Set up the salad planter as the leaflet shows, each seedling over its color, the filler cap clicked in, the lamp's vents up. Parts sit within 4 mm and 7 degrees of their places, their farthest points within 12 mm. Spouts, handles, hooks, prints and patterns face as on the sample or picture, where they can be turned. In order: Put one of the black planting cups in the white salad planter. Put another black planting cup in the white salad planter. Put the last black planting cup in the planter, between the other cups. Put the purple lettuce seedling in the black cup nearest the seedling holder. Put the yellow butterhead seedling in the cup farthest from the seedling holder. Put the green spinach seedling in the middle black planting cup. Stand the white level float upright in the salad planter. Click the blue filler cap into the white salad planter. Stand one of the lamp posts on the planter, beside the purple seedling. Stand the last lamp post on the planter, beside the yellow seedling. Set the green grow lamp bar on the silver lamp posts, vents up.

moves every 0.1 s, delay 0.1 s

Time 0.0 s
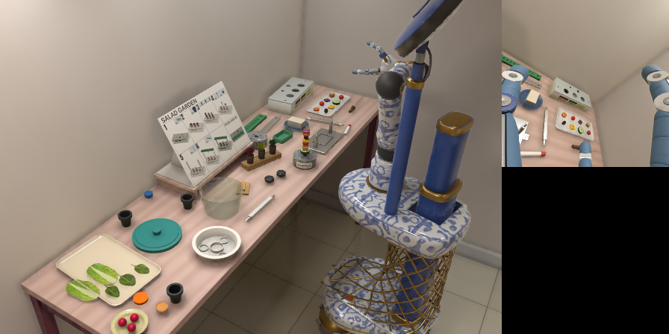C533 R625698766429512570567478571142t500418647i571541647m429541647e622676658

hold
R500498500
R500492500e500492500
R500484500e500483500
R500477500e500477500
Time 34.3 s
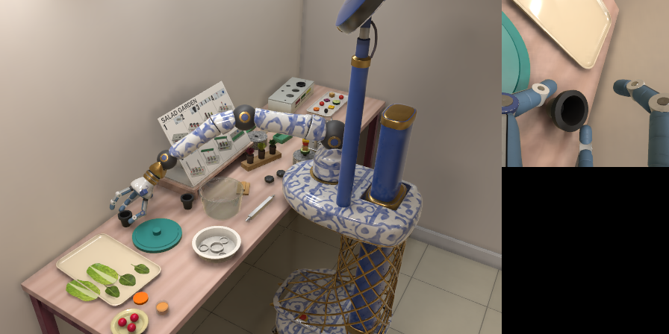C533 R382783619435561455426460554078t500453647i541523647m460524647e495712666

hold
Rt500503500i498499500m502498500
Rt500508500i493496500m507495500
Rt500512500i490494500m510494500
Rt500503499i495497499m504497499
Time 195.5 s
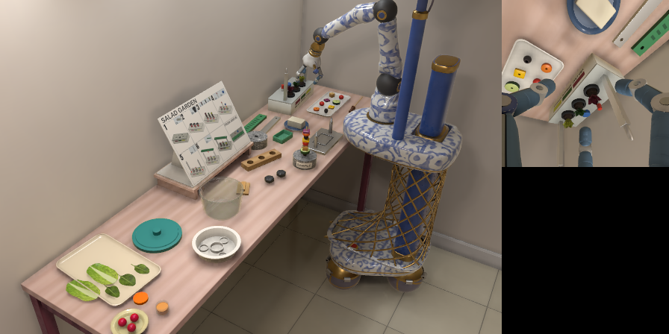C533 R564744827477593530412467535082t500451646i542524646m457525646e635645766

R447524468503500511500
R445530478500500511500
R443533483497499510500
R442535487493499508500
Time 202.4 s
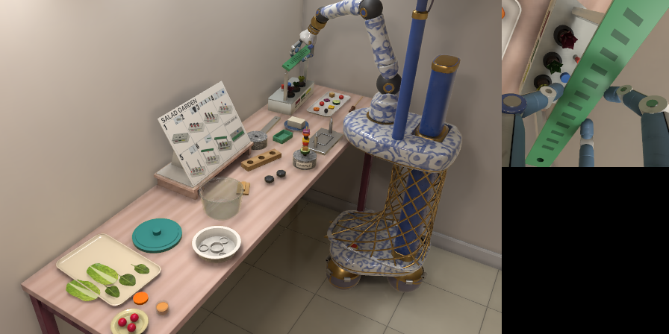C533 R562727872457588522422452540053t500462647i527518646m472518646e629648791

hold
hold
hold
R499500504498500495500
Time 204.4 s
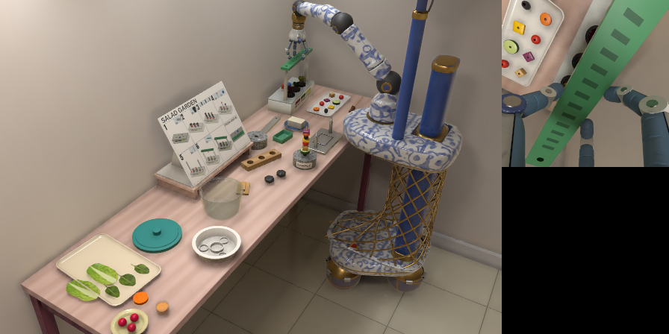C533 R560734882497600503412496547053t500462647i527518646m472519646e603669810

hold
Rt500505499m501497500
Rt500506499i500497500
hold
R499506499m501497499
R499511499t500505499i501497500
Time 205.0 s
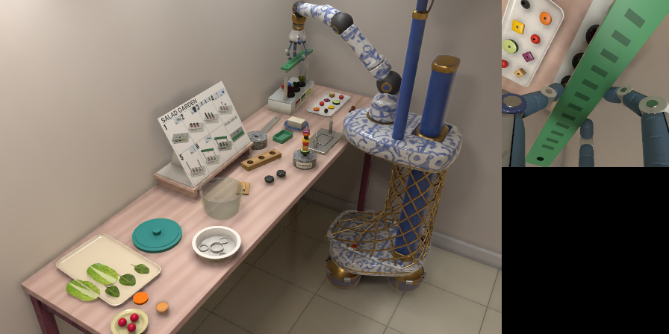C533 R560735882497600503412496547053t500462647i527519646m472519646e603670810

R499514498
R499514499m500498500
R500507500
Rm501497500
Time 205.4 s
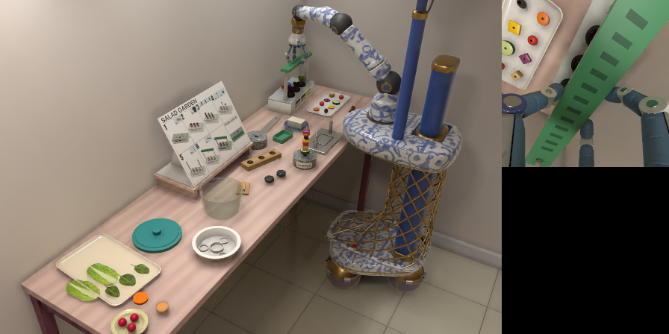C533 R560739882497600503412496547053t500463647i527519646m472519646e602670810

Rt500505499i499496500
hold
Rt500504499i499497499
Rt500501500i500499500m500499500
R500500500t500499500i501500500m499500500
Rt500499500i502501500m499501500
Rt500498500i503501500m498501500
R501498500t500498500i503501500m497501500
R501496501t500494500i507503500m493503500
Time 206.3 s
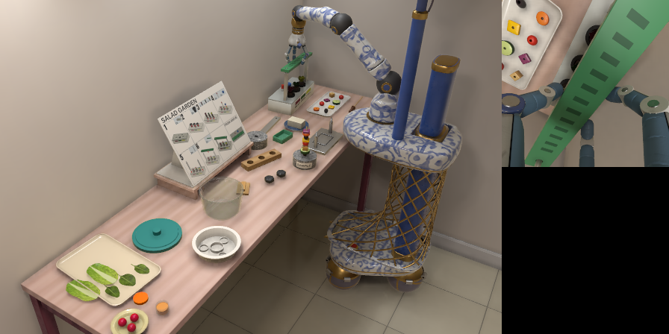C533 R560740882497600503412496547057t500460647i528520646m471520646e602670810

R500493501t500492500i511504501m490504501
R500490500t500494500m491503501
R500487500
R501487500m497501500
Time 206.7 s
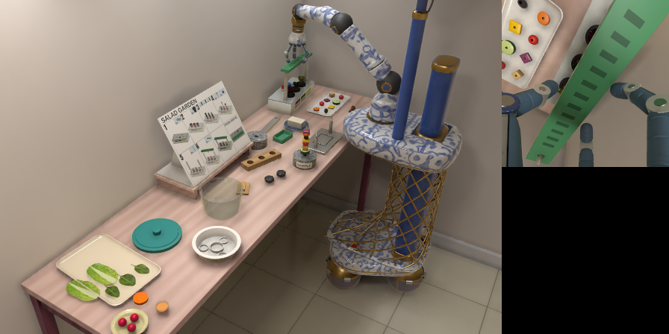C533 R560736882497600503412496547075t500453647i538523647m462523647e603669810

R500491500i502500500m498500500
hold
hold
hold
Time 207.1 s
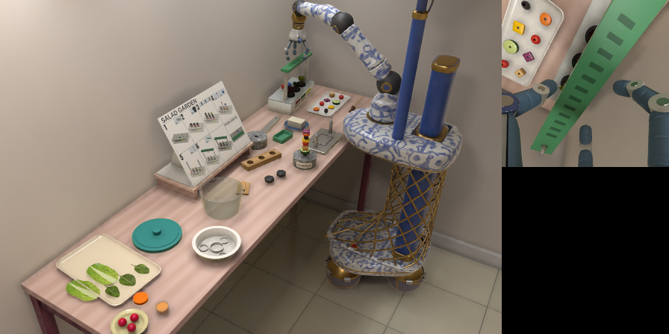C533 R560733882497600503412496547077t500453647i540524647m460523647e604669810

R498496496t500506500i495497500m505497500
R497493491t500511500i490494500m510494500
R496494489t500512500i490494500m511494500
R496497489t500513500i489494500m511494500
R495499490499500499500t500513500i489494500m511494500
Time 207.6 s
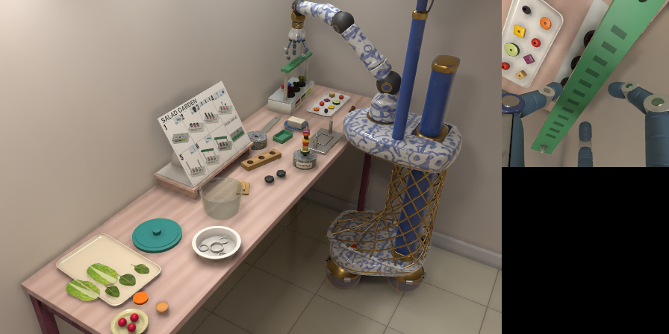C533 R559731879497600503412496547057t500464647i532519647m469518647e604667808

R495500489t500513500i489494500m511494500
R495500489t500513500i489493500m511494500
R496500489t500513500i489493500m511493500
R496500489t500511500i489493500m511493500
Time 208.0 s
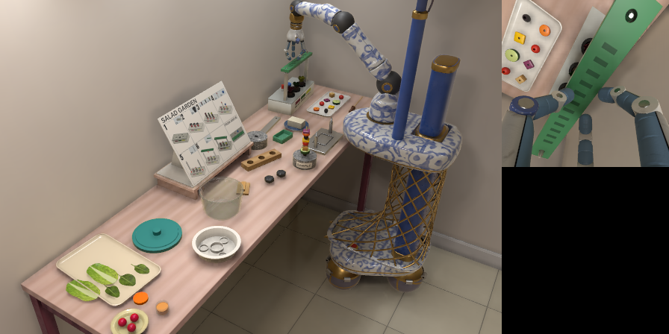C533 R557731874498600502412497547028t500479647i520512647m481511647e604666805

R496499490t500506499i494497499m505497499e496499492
R495499490499500499500t500504499i494497499m505497499e496500493
R495500489t500505498i495497497m505497497e497500494
R495500489t500501500i498499500m502499500
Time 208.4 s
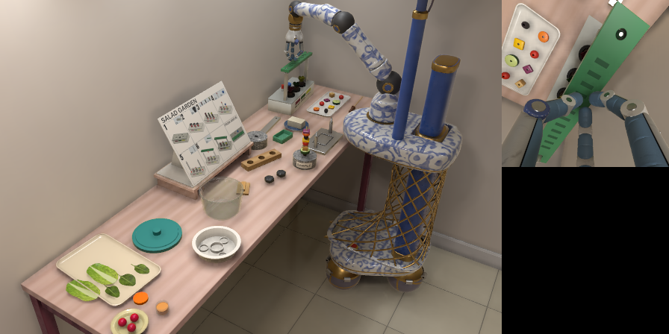C533 R555731870498600501412498547009t500488646i511507647m489506646e602666802

R496500489t500502499i497498498m503498498
R496499489t500504498i494496497m506497497
R495500489499500499500t500499501i500500501m500500501
R495500490i502501502
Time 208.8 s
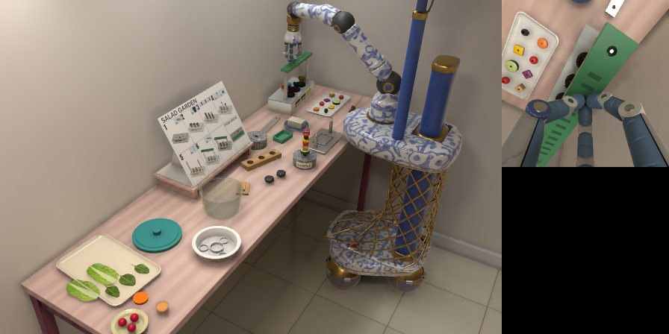C533 R553731865499600501412498547000t500492645i507504645m493504644e602665799

R495500490
R496500489
R496500490
R498504494
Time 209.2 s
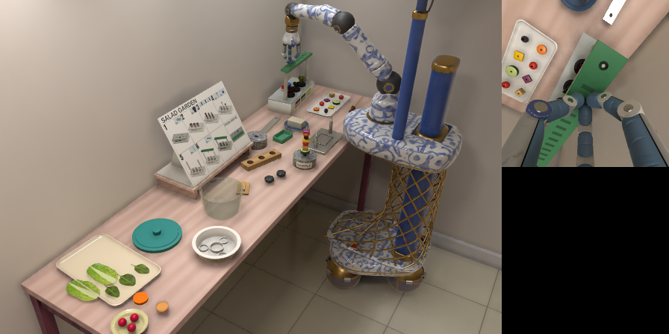C533 R551731861499600500412499547005t500489647i509505647m491505647e602664797

R499508497
R500511499
R500511500
R501512501
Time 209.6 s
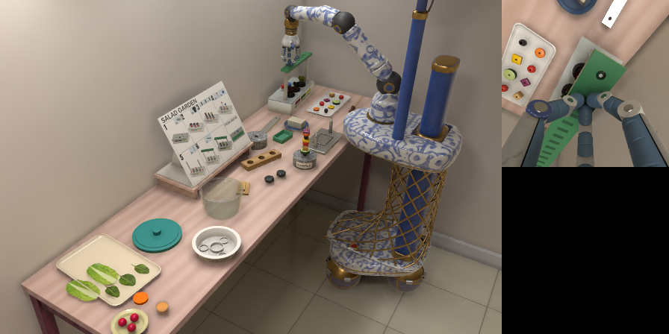C533 R550734859499600500412499547004t500490646i509505646m491505647e602664796

R500516501499500499500
R499514501
R500515499
R499519500t500498501m498501501
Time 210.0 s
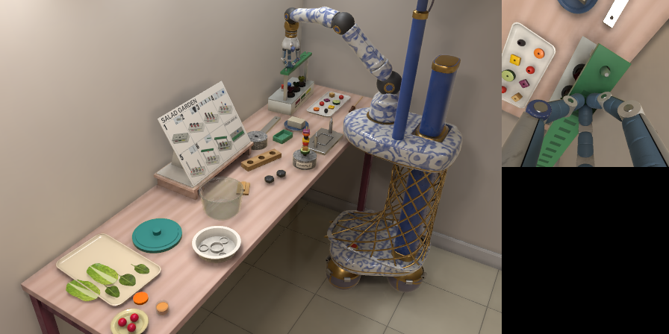C533 R551737860499600500412499547003t500491646i508505646m492505646e601665797

R498522500
R497523499t500496502i503501502m497501502
Ri503501502m497501502
Rt500500501i498499500m502498500
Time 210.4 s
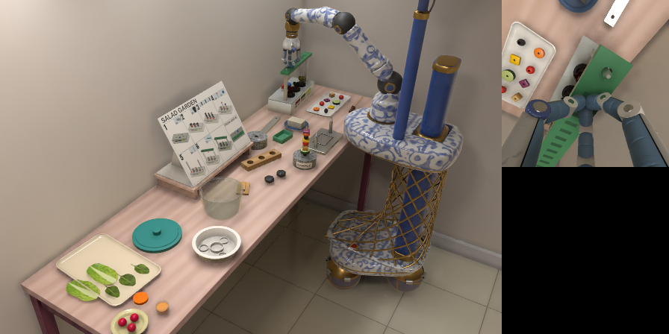C533 R551737860499600501412499547001t500492644i507504644m492505644e601665797

Rt500504499i494496497m506495497
R496520500t500504498i493496496m508495496
R496509500t500491503i505502501m496502501
R498497501500501500500t500471506i527515506m473515506
R504482506502501503500t500451504i542524504m463521505
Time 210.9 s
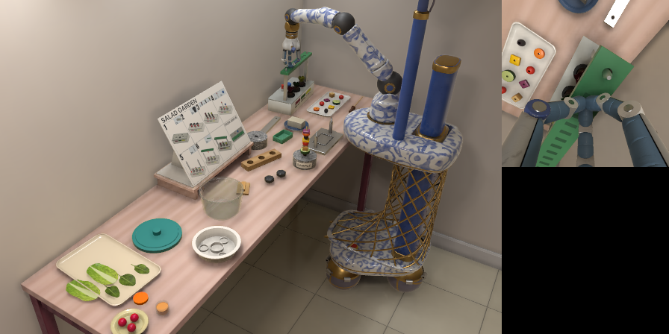C533 R551738860500600500412500547001t500491643i507504643m493504643e602665797

R514470512505502507500t500454502i541524502m458524502
R528465524510505513500t500472498m473516498
R539468535515509517500t500490499i512507498m486508498e544467484
R544470539518512518500t500498500i504502499m496503499
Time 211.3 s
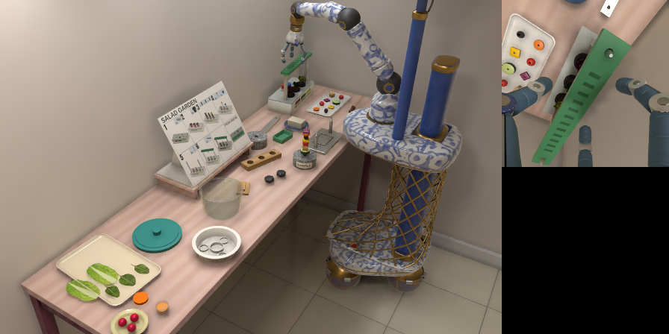C533 R558726867487599510415484551097t500442647i549528647m452528647e615655793

R542472538518515517500
R534477531515513513500
R525484522511509509500
R513491512507505505500
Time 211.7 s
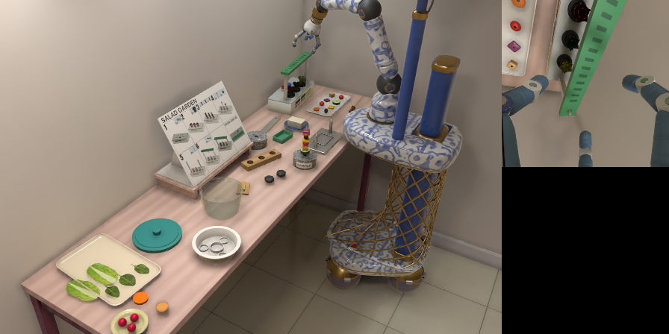C533 R574716882471589536432454558100t500442647i551529646m450529647e631647789

hold
hold
hold
hold
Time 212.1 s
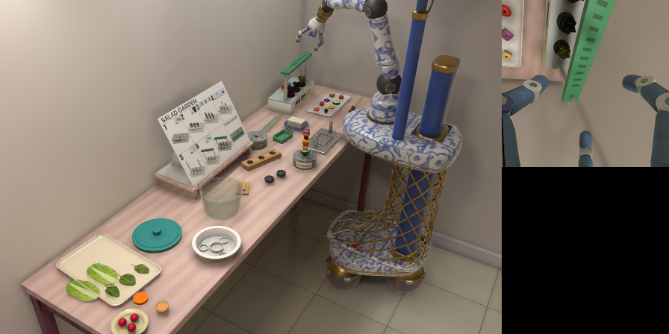C533 R576714884469586540435450558100t500442647i551529646m450529647e632646788

hold
hold
hold
hold
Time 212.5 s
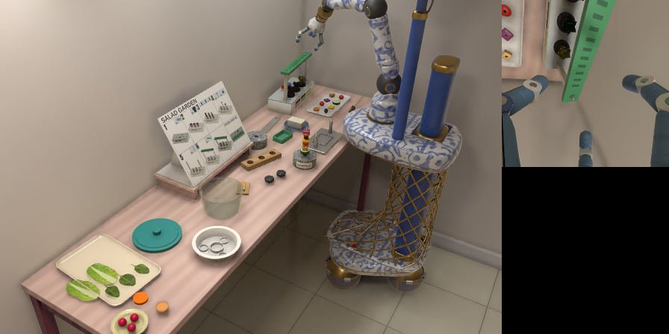C533 R576714884469586540435450558100t500442647i551529646m450529647e632646788

hold
hold
hold
hold
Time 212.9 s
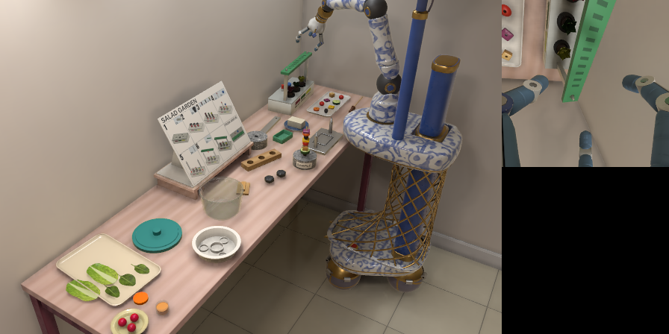C533 R576714884469586540435450558100t500442647i551529646m450529647e632646788

done
